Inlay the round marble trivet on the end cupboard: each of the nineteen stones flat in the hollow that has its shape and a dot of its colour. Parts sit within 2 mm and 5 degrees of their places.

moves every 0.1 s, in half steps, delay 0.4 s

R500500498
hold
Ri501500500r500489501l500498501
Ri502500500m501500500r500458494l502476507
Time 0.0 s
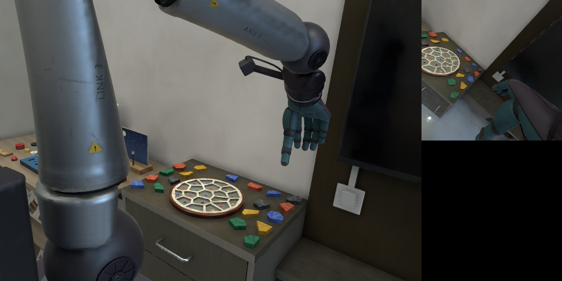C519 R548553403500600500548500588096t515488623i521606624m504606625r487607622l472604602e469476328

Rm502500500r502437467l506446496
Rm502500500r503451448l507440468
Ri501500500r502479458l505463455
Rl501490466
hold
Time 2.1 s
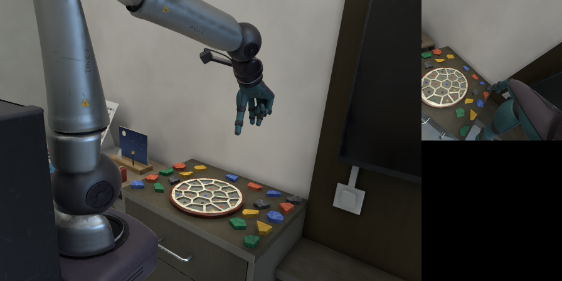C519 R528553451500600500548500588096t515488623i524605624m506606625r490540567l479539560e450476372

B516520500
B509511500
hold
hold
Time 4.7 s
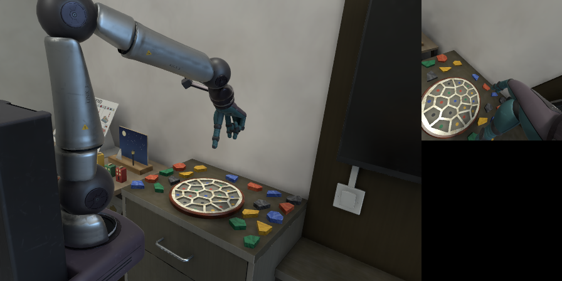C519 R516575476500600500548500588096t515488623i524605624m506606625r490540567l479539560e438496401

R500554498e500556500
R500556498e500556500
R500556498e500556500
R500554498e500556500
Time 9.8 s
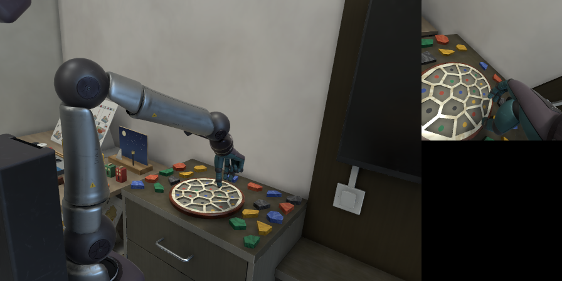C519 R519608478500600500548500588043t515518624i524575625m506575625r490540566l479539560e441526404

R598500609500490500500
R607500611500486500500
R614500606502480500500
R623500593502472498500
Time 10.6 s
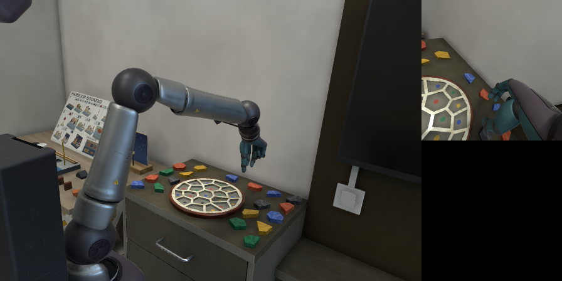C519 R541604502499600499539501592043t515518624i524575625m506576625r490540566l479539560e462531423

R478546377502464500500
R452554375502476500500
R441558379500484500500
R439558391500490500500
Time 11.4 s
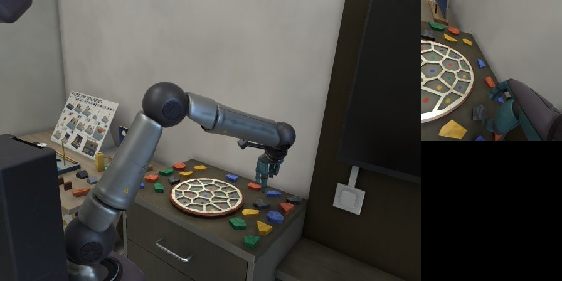C519 R550615484500600500501500600043t515518624i524575625m506576625r490540566l479539560e479537419

hold
hold
hold
hold
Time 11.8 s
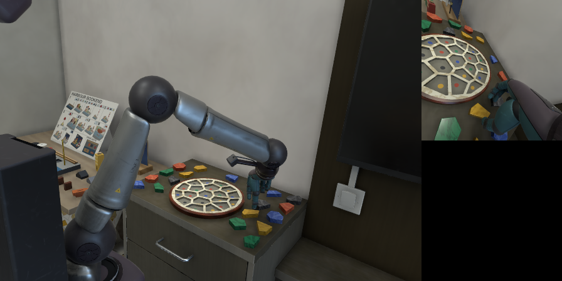C519 R543623472500600500499500600043t515518624i524575625m506576625r490540566l479539560e474533413

R500500498
R500506498
R500510498
R500514498
R498514498
R498514498
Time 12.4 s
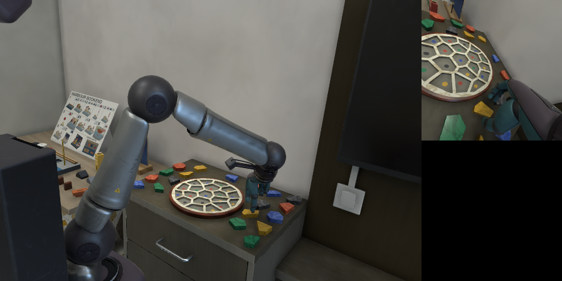C519 R542624471500600500499500600043t515518624i524575625m506576625r490540566l479539560e473533413

R498514498
R500514498
R500514498
R500514500
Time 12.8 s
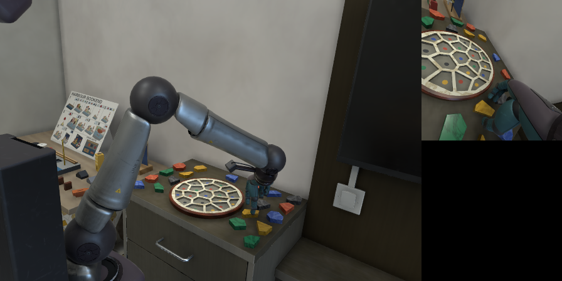C519 R542626471500600500499500600043t515518624i524575625m506576625r490540566l479539560e474533413

R498514500
R498514500
R498514498
R498514498
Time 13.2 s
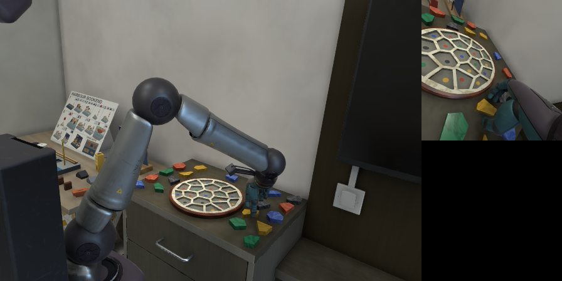C519 R542629471500600500499500600043t515518624i524575625m506576625r490540566l479539560e476534413

R498514498
R498514500
R498498498
Ri500501500
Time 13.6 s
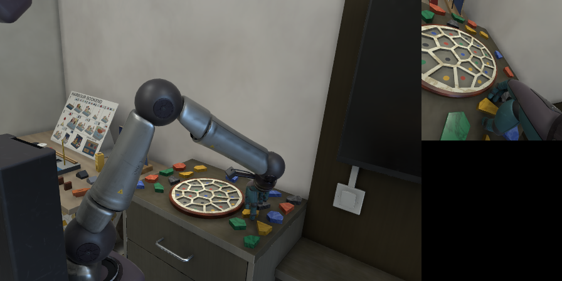C519 R542631471500600500499500600043t515518624i524575625m506576625r490540566l479539560e477535413

hold
hold
hold
hold
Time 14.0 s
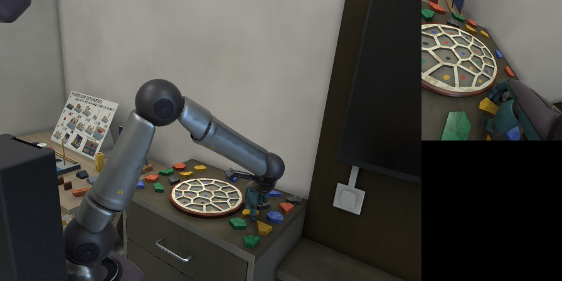C519 R542632471500600500499500600043t515518624i524575625m506576625r490540566l479539560e477535413

R500496500t500508500i500492500m500492500
R500492500t500512500i500488500m500488500
Rt500512500i500488500m500488500
Rt500504499i500498499m500498499
Rt501508497i499496498m500498498r500500498l500500498
Rt502514496i499494498m500495498r500500497l501500497
Rr500500497
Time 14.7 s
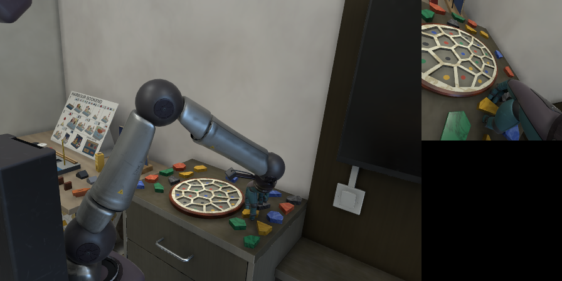C519 R542631471500600500499500600030t515525625i524569626m506569626r490540566l479539560e477535413

Rt501511497i499493498m500495498r500500497l501501497
Rt501512497i499492498m500494498r500500497
Rr500500497l500500498
Rr500500497l500500498
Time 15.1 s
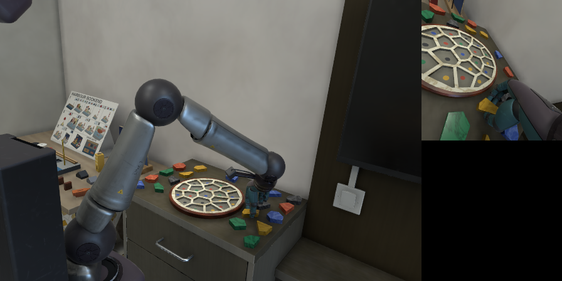C519 R543631471500600500499500600022t515529624i524566625m506566625r490540564l479539558e477535413

R498496498
R498486498r500501497l500501498
R500474502
R514468525
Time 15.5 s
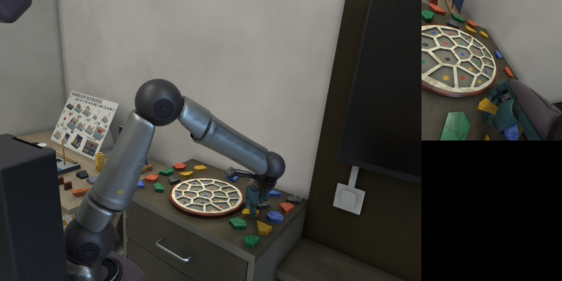C519 R543631471500600500499500600021t515529624i524566625m506565625r490540561l479540555e477535413

R532466552r500501499l500501498
R552470588498500502500
R564470616497500504500
R563472636497500504500r499501499
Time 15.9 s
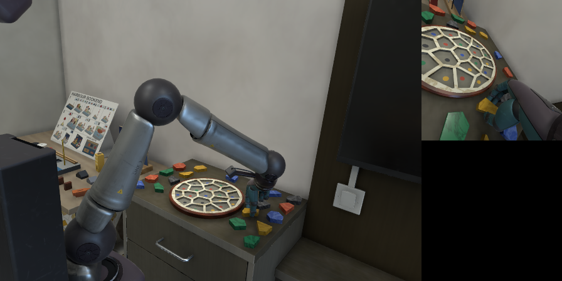C519 R543629471500600500499500600021t515529624i524566625m506565625r490541557l478541552e476534413

R553474645497502506500
R524480648497502508500
R492486636494504511500
R439490585494502511500
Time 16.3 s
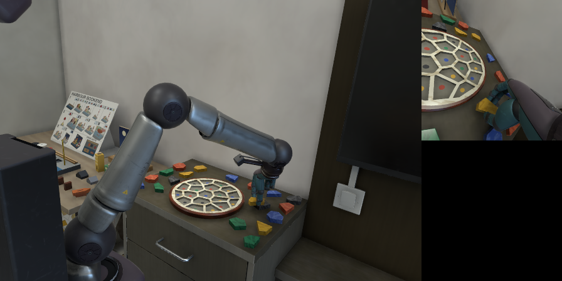C519 R550624483499600499498501600021t515529624i524566625m506565625r490541557l478542551e482538419

R395494521492504511500
R371494459494502509500
R365496423495502507500
R374498402497502506500
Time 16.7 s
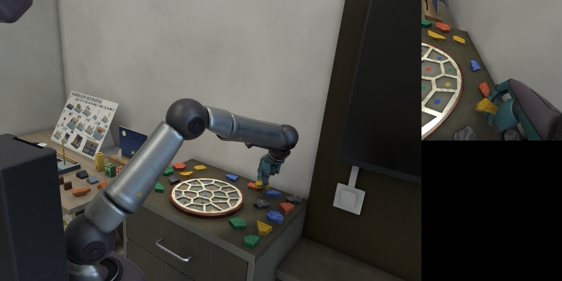C519 R555621506495600497499503600021t515529624i524566625m506565625r490542556l478542551e491548432

R386500394
R405500399497500504500
R425502415
R453510444
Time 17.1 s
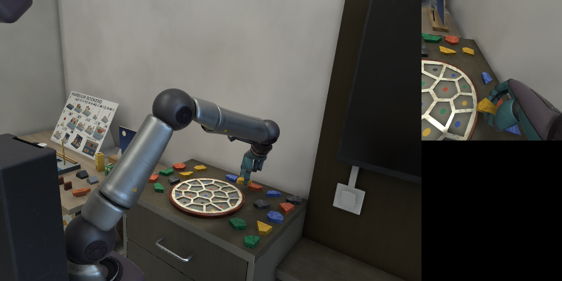C519 R537620506489599493500507600021t515529624i524566625m506565625r490542556l478542551e481540429

R475518469
hold
R499510496
R500502498
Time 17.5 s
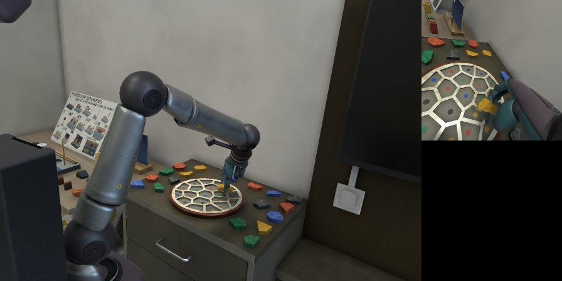C519 R521620490487599492501508600021t515529624i524566625m506565625r490542556l478542551e466531418

hold
hold
R498504498500502500500
R496508499500504500500
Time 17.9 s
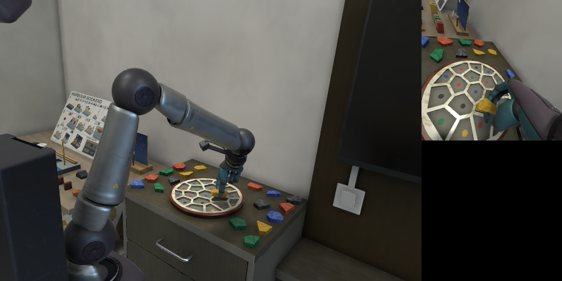C519 R518623486487599492501509600021t515529624i524566625m506565625r490542556l478542551e464530416

R496512499
R498510500
R502508500
R504504501502502498500
R504502501505502493500
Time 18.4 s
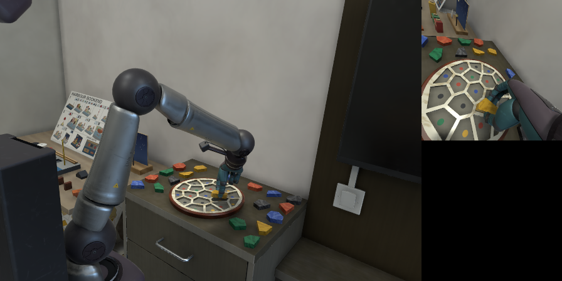C519 R518624486487599492502509600021t515529624i524566625m506565625r490542556l478542551e465530416

R500502498508500487500
R497504495511500480500
R493504495514500476500
R493504495511500482500
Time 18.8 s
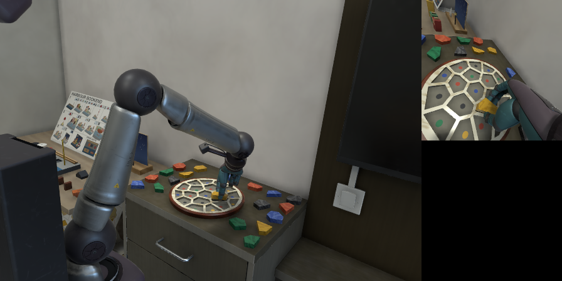C519 R518625487487599492503508600021t515529624i524566625m506565625r490542556l478542551e465531417

hold
hold
hold
hold
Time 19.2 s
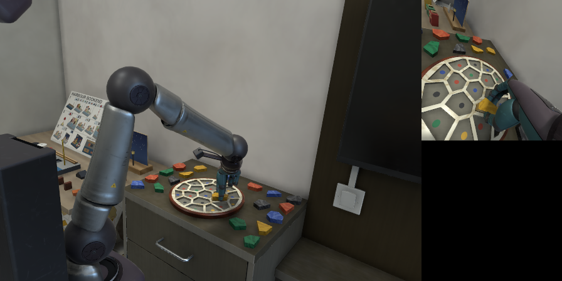C519 R518626486497600498503502600021t515529624i524566625m506565625r490542556l478542551e462529414

hold
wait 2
R496498499
hold
hold
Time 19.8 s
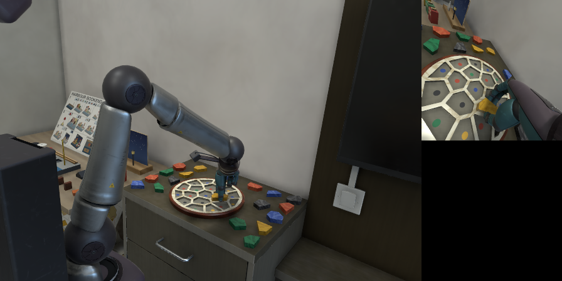C519 R518627486500600500503500600021t515529624i524566625m506565625r490542556l478542551e460529413

hold
R498500498
hold
Rt501510498i500495499m500496499r500501500
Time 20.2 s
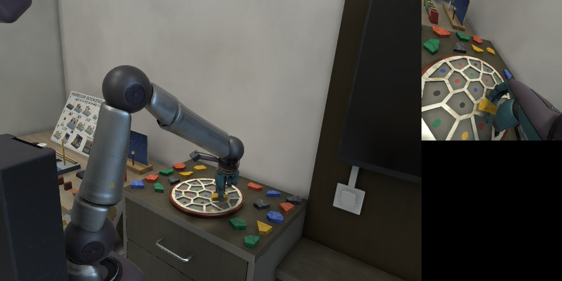C519 R518626486500600500503500600021t515529624i524566625m506565625r490542556l478542551e460529413

Rt500503500i500498500m500499500
R498498498t500499500i500501500m500501500r500499500
R498496498t500497500i500503500m500503500r500499500
R498492498t500495500i500505500m500505500
R500478500t501494500i500505500m500505500r500500503l500498504
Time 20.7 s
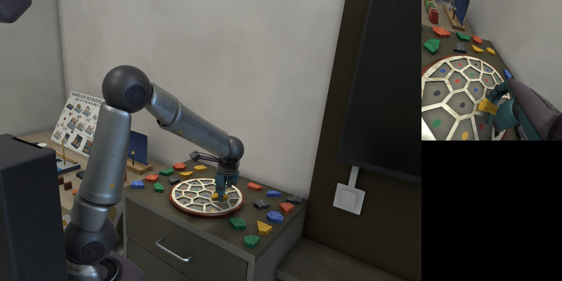C519 R518626486500600500503500600021t515529624i524566625m506565625r490542556l478542551e460529413

R510462504t501496500i500503500r500499503l500499503
R546460518500494500500r500499507l501498505
R585468536500490500500m500501500r500500504l501499503
R623484553500484500500r500500503
